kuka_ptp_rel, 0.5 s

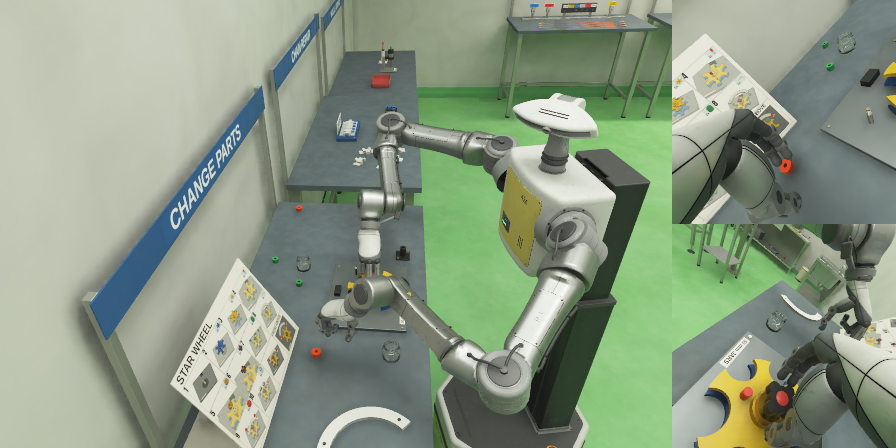R joints 80 58 -89 126 74 -36 12, 531 -48 93, 0 0 -100, 20 98 0, 55, tips 13 14 134, 26 86 135, 7 86 135, -10 43 71. L joints 51 55 -53 114 53 -64 35, 661 178 93, 0 0 -100, -85 53 0, 42, tips 14 -22 134, 26 -79 135, 7 -80 135, -11 -43 71. Torso joints 735. Base. Camera 696 1084 1070, -4 -83 -56, -100 8 -5

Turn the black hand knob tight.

R: PTP_REL {A1 3.11, A2 -1.60, A3 -0.01, A4 -4.43, A5 19.74, A6 0.00, A7 -24.88}
R: GRIP(54.4)
R: SET_thumb({thumb_x 0.5, thumb_y 1.1, thumb_z 0.1})
L: PTP_REL {A1 0.02, A2 -0.03, A3 -0.02, A4 -0.05, A5 0.01, A6 -0.01, A7 -0.01}
L: GRIP(41.3)
